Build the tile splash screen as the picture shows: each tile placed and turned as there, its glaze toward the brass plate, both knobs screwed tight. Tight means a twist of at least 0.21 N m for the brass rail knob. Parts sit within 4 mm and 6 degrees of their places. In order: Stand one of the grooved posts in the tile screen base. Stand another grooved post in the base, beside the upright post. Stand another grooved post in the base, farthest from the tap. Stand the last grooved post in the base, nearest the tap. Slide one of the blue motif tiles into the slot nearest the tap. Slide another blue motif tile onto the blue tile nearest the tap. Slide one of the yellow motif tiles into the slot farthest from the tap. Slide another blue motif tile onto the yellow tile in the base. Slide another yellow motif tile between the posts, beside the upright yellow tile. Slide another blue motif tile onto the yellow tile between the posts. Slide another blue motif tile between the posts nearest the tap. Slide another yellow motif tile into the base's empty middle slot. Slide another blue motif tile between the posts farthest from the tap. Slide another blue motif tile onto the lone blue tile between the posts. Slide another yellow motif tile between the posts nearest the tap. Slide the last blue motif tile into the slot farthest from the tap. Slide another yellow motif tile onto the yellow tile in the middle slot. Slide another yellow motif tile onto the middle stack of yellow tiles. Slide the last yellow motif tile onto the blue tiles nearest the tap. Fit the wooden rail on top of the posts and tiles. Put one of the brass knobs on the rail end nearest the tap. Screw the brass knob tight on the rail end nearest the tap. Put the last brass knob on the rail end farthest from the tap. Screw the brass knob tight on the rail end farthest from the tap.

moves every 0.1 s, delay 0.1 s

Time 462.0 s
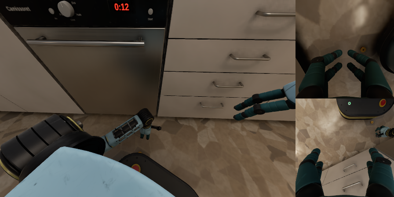C549 R579557278500600500415500553112t519434631i519566631m481566631r481434631e609511208 L500667315500600500481500402011t518514631i519487631m481486631r481514631e437618272 E532549

B450488500
B446487500
B448488500
B456490500
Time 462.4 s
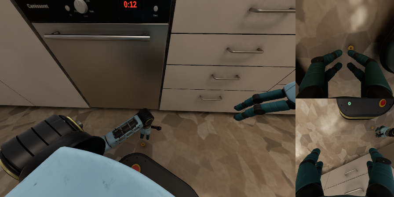C549 R579557278500600500415500553112t519434631i519566631m481566631r481434631e610511209 L500667316500600500481500402011t518514631i519487631m481486631r481514631e437618273 E532549

B470493500
B486497500
hold
hold
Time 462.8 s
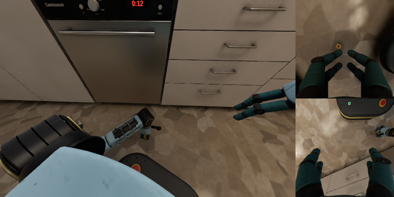C549 R579557278500600500415500553112t519434631i519566631m481566631r481434631e610511210 L500667317500600501481501402011t518514631i519487631m481486631r481514631e437618274 E532549

hold
hold
L497509504500499500500t500506500i500494500m500494500r500506500
L494521509500497500500t500514500i500485500m500486500r500515500
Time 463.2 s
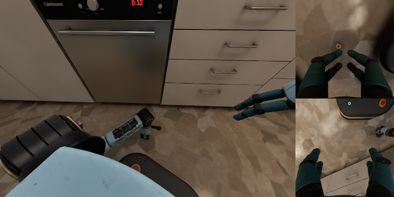C549 R579557278500600500415500553112t519434631i519566631m481566631r481434631e609511209 L500667316500600500481500402011t518514631i519487631m481486631r481514631e437618273 E532549

L491534514500495500500t500513500
L489542517500494500500
L488544518501494499500
L488543517501494499500m500498500
